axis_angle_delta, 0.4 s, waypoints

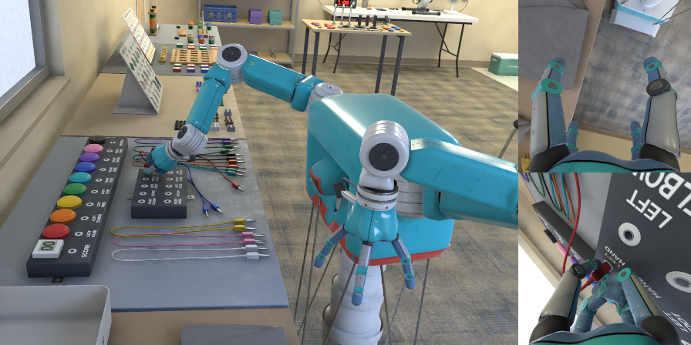R 559 -394 836, 57 -52 -64, 49 84 -24, 8, tips 0 -16 127, -12 0 96, 0 5 119, 17 0 76. L 234 458 1025, 0 0 -100, -50 -87 0, 126, tips 0 73 123, 73 0 123, 0 -73 123, -73 0 123. Base. Camera 577 1105 1506, -22 -89 -41, -98 21 6

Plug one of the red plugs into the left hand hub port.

right position: 0.0 -0.1 0.2; rotation: -0.40 0.04 -0.92 0.2; gripper: 1.2; thumb: 0.0 -0.6 -0.2; index: -0.6 0.0 -1.2; middle: 0.0 0.6 0.0; ring: 0.0 0.0 0.4
left position: 0.0 0.0 0.0; rotation: 0.08 -1.00 0.02 0.1
base: 0.0 0.0 0.0
